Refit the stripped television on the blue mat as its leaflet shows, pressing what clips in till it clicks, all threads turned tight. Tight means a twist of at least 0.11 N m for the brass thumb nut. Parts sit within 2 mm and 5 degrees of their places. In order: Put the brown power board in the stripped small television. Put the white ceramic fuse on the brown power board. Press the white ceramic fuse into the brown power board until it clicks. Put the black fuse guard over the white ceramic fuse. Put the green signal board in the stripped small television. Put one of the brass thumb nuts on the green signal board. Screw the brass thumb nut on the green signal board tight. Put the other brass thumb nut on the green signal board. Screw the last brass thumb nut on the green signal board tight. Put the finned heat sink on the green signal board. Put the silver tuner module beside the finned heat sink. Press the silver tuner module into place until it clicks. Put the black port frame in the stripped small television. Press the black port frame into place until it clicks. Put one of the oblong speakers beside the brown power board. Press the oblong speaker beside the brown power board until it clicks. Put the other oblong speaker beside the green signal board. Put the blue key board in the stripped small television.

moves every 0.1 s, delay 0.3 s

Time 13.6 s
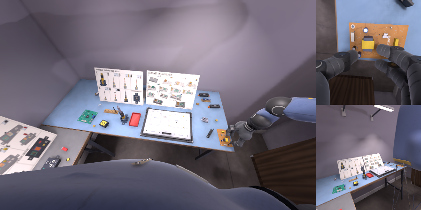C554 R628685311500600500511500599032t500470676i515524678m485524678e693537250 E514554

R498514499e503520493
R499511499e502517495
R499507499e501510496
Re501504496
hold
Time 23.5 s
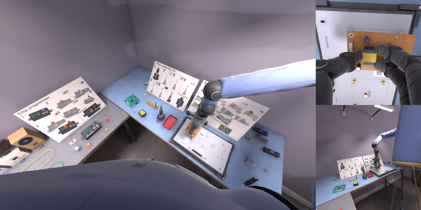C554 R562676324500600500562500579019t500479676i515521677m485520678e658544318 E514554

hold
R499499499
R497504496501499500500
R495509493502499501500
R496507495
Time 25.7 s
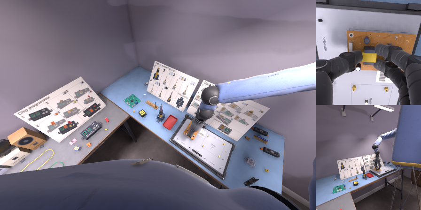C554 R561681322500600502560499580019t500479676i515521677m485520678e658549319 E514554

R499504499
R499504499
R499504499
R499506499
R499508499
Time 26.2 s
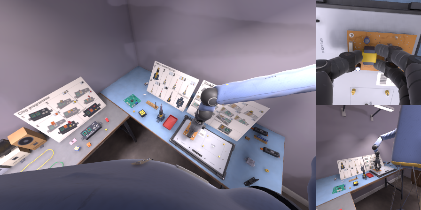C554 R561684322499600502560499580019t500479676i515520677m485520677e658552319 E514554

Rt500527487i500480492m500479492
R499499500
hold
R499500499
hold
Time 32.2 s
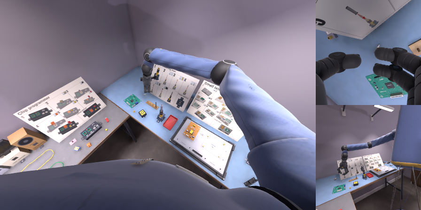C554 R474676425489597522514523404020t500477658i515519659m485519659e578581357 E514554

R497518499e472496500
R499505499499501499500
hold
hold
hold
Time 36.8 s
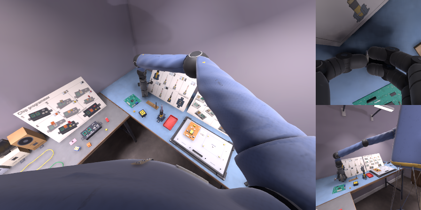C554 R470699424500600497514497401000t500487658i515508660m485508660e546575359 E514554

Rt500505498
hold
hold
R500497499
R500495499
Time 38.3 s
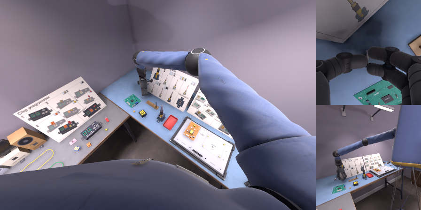C554 R470693424500600497514497401000t500487659i515508660m485508660e548571360 E514554

R500474499499495500500e498477501
R501463499499493501500
R501452498499490501500
R505444495499486501500
R510441489499483502500
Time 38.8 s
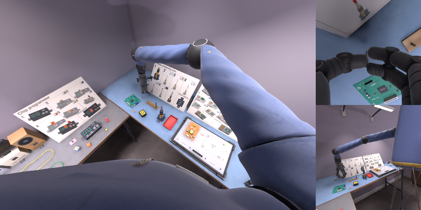C554 R470684424500600496520496402000t500487659i515508660m485508660e548563361 E514554

R521447480499480502500
R531457471498478502500e546462496
R539470465498477503500e550456492
R544483460497476503500e552466490
R545492457497475503500e553481489
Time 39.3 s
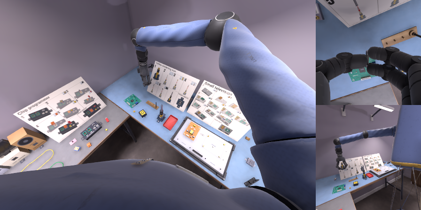C554 R476655417499600496550497413000t500487659i515508660m485508660e561542361 E514554

R545498457498474503500e555488487
R544500457498473504500e553490485
R544500457498472504500
R544500457498472504500
R544499457498472504500e552499479
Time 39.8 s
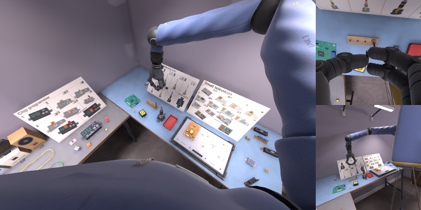C554 R500648395496600493584500446000t500487659i515508660m485508660e591524355 E514554

R544499458499472504500e552502477
R543500458499473505500e550499474
R544501457499473505500
R543500457499473504500
R544499457500474504500
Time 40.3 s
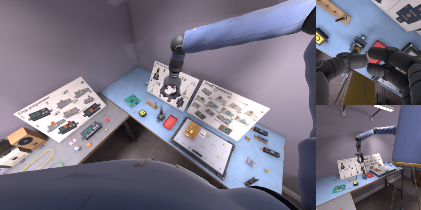C554 R524648371493599490600507497000t500487659i515508660m485508660e620520343 E514554

R544500457500475505500e546497463
R544506457500477504500e545501462
R542513459500478504500e540507464
R537526463499479504500
R530538470500482504500
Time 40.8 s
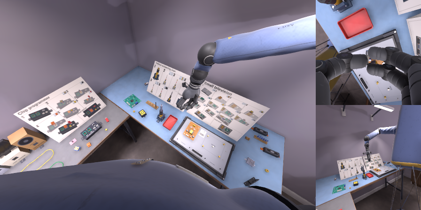C554 R549649348490599487588515545000t500487659i515508660m485508660e646518325 E514554

R519548480500485503500
R511550488500487502500e508535500
R504543495501490501500e501529505
R500534497501494501500e499523505
R499525498
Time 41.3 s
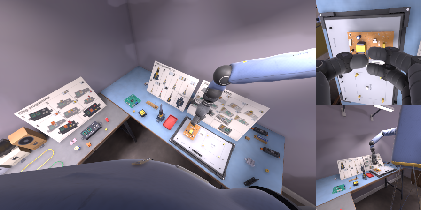C554 R565669332487598483565521573000t500488659i515508660m485508660e662529312 E514554

R499517499501499500500
R499508499
hold
hold
hold
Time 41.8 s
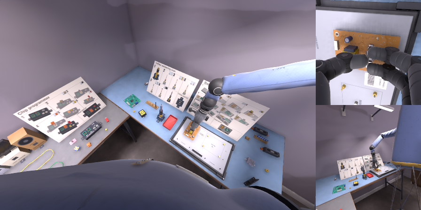C554 R566685331488598483559521578000t500488659i515508660m485508660e661541315 E514554

hold
R498499500
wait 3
R499500500
R500502500500501500500
hold
hold
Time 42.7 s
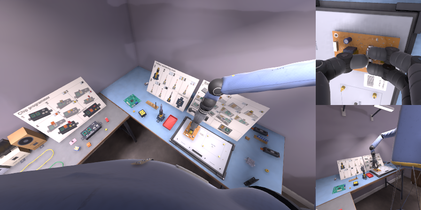C554 R566685331488598483559521578000t500488659i515508660m485508660e661541315 E514554

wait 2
R499500500
R499501500
R499502499
R499502499
R498502499
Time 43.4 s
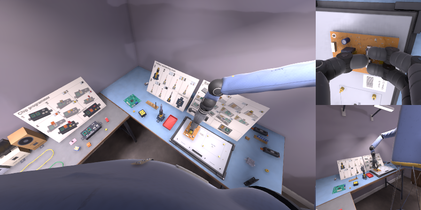C554 R566686332487598483560521578000t500488659i515508660m485508660e661542315 E514554

R499499499
hold
hold
hold
hold
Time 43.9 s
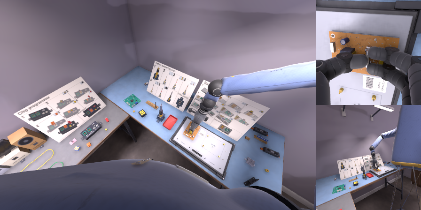C554 R566687331487598483560521578000t500488659i515508660m485508660e661543315 E514554

hold
R498499499t500503498i500497499m500497499
Rt500501500i500499500m500499500
Rt500499500i500501500m500501500
Rt500497500i500503500m500503500
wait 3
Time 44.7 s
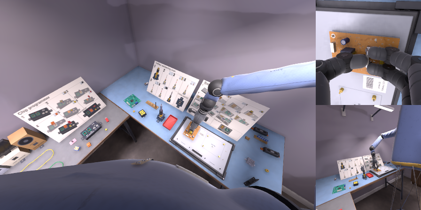C554 R566687331487598483560521578000t500487659i515509661m485508660e661543315 E514554

Rt500498501m500502501
hold
Rt500498501
Rt500498501m500502501
R499498499t500493501i500506500m500508501
R498494499t500483501i500514500m500518500
R498490499t500473501i500519500m500525499
R499486499t500477507i500526511m500526510
R500484500t500481517i500520516m500517516
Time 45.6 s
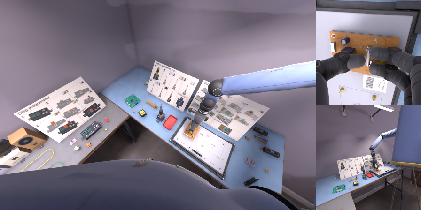C554 R566686331487598483560521578011t500481659i515514660m485515661e661543315 E514554

R501486502501500499500t500491515
R502489504503500498500t500497509i500507507m500503507
R502493505503500497500i500505503m500504503
R503496505503500497500m500503502
R503497505503500497500t500500499
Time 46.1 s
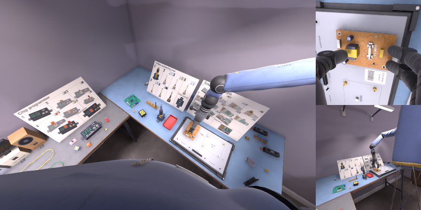C554 R567679332488598485560519578071t500451675i515543676m485544675e662538313 E514554

R503497505503500498500
R503497505503500498500
R503497504503500497500
R503497504504500497500
R502497505504500497500
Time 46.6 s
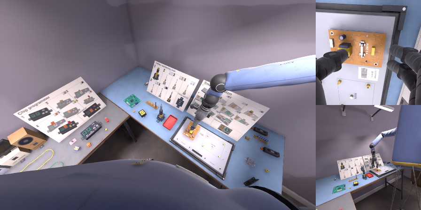C554 R569678335492599491560512579074t500451676i515547678m485547678e662536314 E514554

R502497504503500497500
R503496504503500498500
R503496505503500498500e500495499
R503497504503500497500
hold
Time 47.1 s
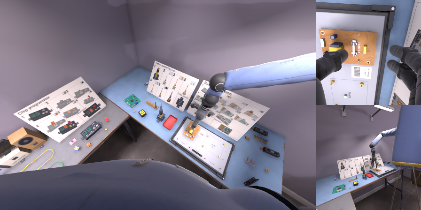C554 R571677338498600497561504579074t500451676i515547678m485547678e661534315 E514554

hold
R499499500
R499500500
R499502500
R499504500
R499505499
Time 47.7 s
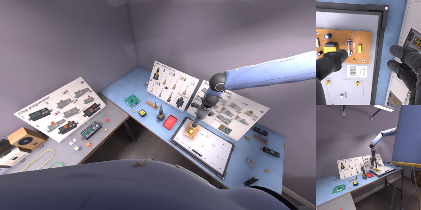C554 R573676340500600500561500579074t500451676i515547678m485547678e660532315 E514554

R499505499
R499504499
R498504499
R498504499
R499505499
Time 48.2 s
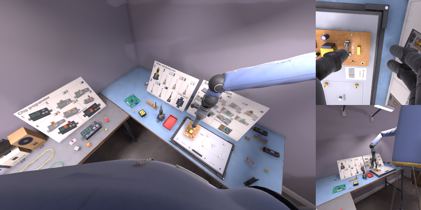C554 R573679340500600500561500579074t500451676i515547678m485547678e659534316 E514554

R499505500
R499504500
R499504499
R499504499
R499505499
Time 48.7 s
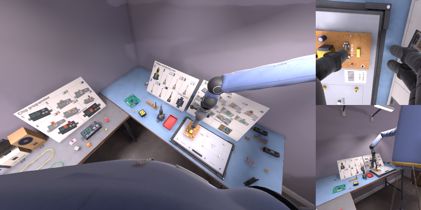C554 R573682340500600500561500579074t500451676i515547678m485547678e659537317 E514554

R499506499
Rt500499501
R500498500
hold
Rt500500501
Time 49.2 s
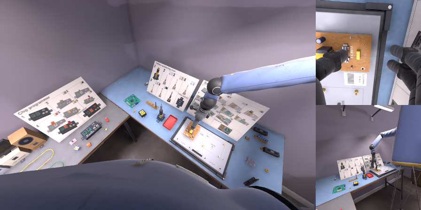C554 R573684340500600499561501579074t500451676i515547678m485547678e659538317 E514554

hold
hold
Rt500501500
R499499499
R499497499
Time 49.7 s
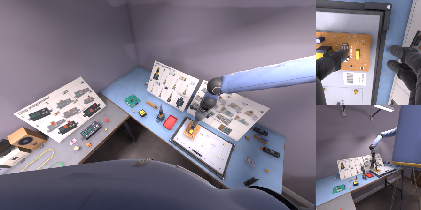C554 R573684340500600500561500579075t500450677i515547678m485547678e659538317 E514554

R499491499t500501500
R499483499
R495475496501502500500
R487467490503505500500
R474467483505509499500e492481506
R459472478507513500500e475484522
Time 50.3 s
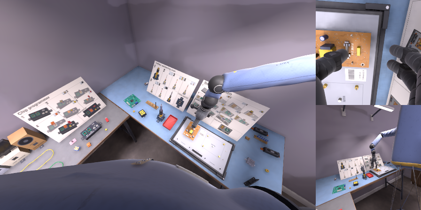C554 R573679340500600500561500579074t500451677i515548678m485547678e660536316 E514554

R447480477506517501500e462490535
R442488477502519502500e451496542
R441494479499521503500e445501542
R441497482498524503500e442504540
R441499485499527504500e442507536
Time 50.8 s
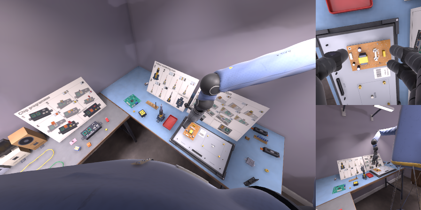C554 R552665330500599510579494561074t500451677i515548678m485547678e648527325 E514554

R442499490501529506500e444509529
R443499498505529508500
R445499506508529511500
R448500514511529515500
R452500521513528518500e477519510
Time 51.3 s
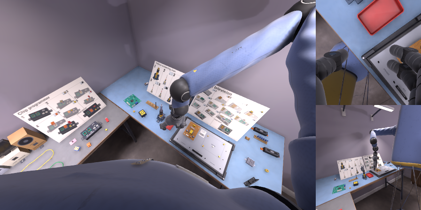C554 R520664323497599511599501516074t500451677i515548678m485547678e614528348 E514554

R456500527515526521500e485525507
R460501532516523524500e499536504
R462501538510521520500
R464502543499519513500
R465504543488516504500e501518501
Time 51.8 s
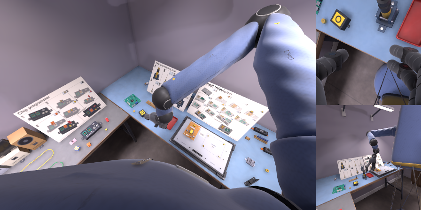C554 R493664334478590539588535468074t500451677i515548678m485547678e593537357 E514554

R471506538480513496500e490510503
R475508534476512491500
R478513533476511489500
R480520532476510488500e452495507
R486525525482508491500e452486505
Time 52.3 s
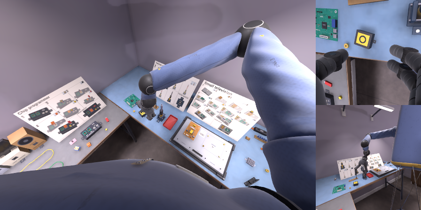C554 R475667356482594530569534436074t500451677i515548678m485547678e588547358 E514554

R492526516491506495500e467500502
R499519506497503498500e489510501
Re498506500
hold
R500501498
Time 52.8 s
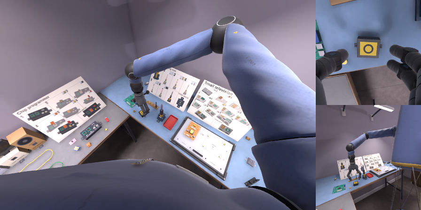C554 R469679369500600499561499420074t500451677i515548678m485547678e566544361 E514554

hold
R498505498500499500500
R497513496500498500500
R497518495
R498518497
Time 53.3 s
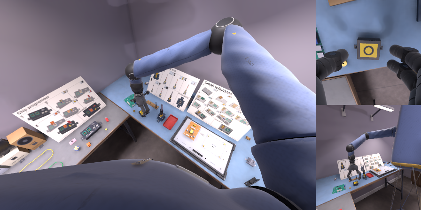C554 R469680369500600499561499420074t500451677i515548678m485547678e565546361 E514554

R499515499
R499512499
R500507499
R500502499
hold
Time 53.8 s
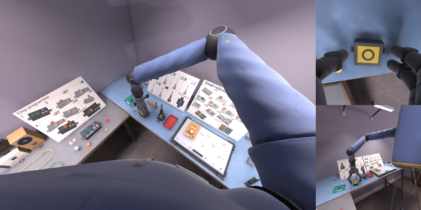C554 R468689368500600499562499421074t500451677i515548678m485547678e563552362 E514554

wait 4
R500499499
hold
hold
Rt500505499i500497500m500495500
Rt500519500i500487501m500488501
Rt500515502i500491503m500491503
Rt500514502i500491503m500491503
Rt500515501i500489502m500490502
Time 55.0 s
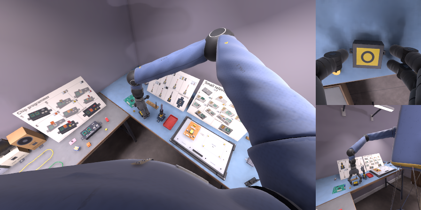C554 R468691368500600499562499421072t500452677i515547678m485546678e563554362 E514554

Rt500516500i500488501m500489501
Rt500518499i500486500m500487500
Rt500519497i500485499m500486499
hold
hold
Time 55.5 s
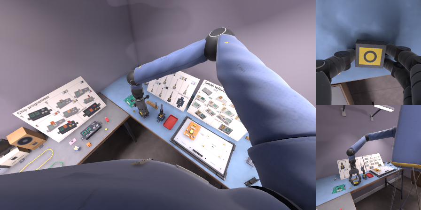C554 R468690368500600499562500421049t500467681i515539682m485539682e563553362 E514554

R500497498
R500491498
R499483496
R500477490500499500500
R504472480
R510469469500498499500
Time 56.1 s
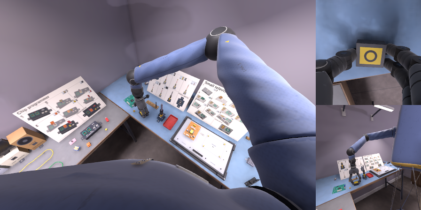C554 R468688368500600499562499421049t500468682i515539684m485539683e563552361 E514554

R519473458500498499500
R526479450500497500500e523484497
R533487448499497500500
R536493448499497499500
R541498451499496499500
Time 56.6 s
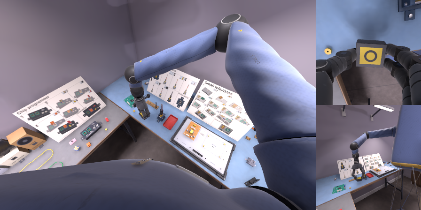C554 R473674354500600500564500423049t500468682i515539684m485539683e570543361 E514554

R545499455499495499500
R550500463499495499500e542497492
R555500473499495499500e550495488
R559499486499495499500e562495482
R561500496499495499500e571497475
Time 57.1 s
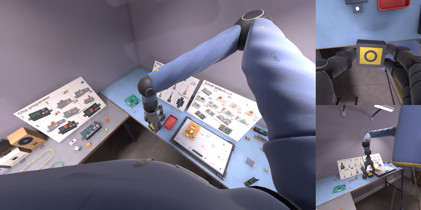C554 R494671327500600501569501428049t500468682i515539684m485539683e586540359 E514554

R561499506499495499500e573494469
R560499512499496499500e572492464
R558499517499497499500e569492460
R557501519500497499500e565493457
R555501519500498499500
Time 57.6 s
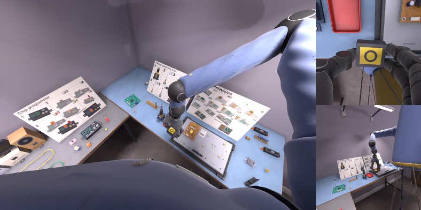C554 R527671321500600500576500435049t500468682i515539684m485539683e619537347 E514554

R550502516500498499500
R541504512
R530507507500499500500
R515512503e512507488
R503514501e502509499
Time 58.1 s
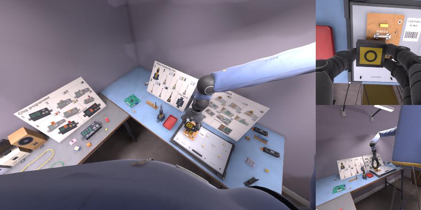C554 R558673331500600499579500439049t500468682i515539684m485539683e651535324 E514554

R498509500
hold
hold
hold
R499500499501500499500
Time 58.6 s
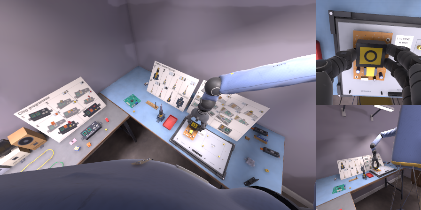C554 R567679334500600499580500440049t500468682i515539684m485539683e658538318 E514554

R499502499
R498504499500500499500
R498504499500500499500
R499504499
R499505499
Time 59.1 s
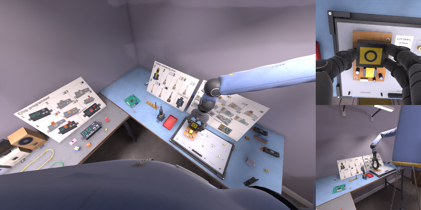C554 R567679333501600500580499440049t500468682i515539684m485539683e657539319 E514554

R499505499
R499505499
R499507499
R499509499
R500511499
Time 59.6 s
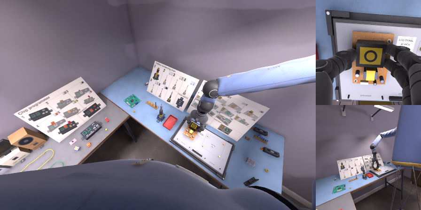C554 R567682334501600500580499440048t500468682i515539684m485539683e657541320 E514554

R500499499
hold
hold
hold
hold
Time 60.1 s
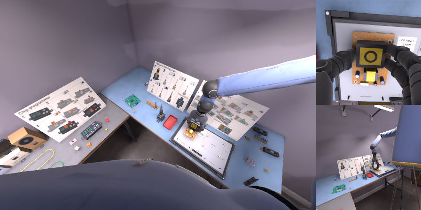C554 R567682334502600500580499440049t500468682i515539684m485539683e657541320 E514554

hold
R499498498t500511498i500491499m500491499
Rt500502500i500498500m500498500
R499497499t500499500i500501500m500501500
R498496499
R498492499
R499487499
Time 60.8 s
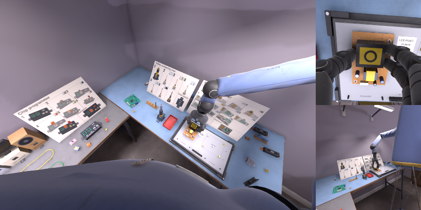C554 R567682333501600500580499440050t500467682i515539684m485539684e657541320 E514554

R499484499t500502500
R499483500
R499489500t500494498i500503498m500503498
R499496499t500489496i500505496m500505496
Rt500487496i500506496m500506496
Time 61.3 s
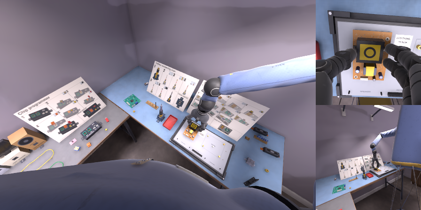C554 R567678333501600500580499440051t500467682i515540684m485540684e657538319 E514554

Rt500490497i500505497m500505497
R497498499t500499492i500498492m500499492
R485494499501502500500t500506488i500489481m500489481e490496509
R470491499503504500500t500510483
R454492498507507501500t500510487i500491489m500490489
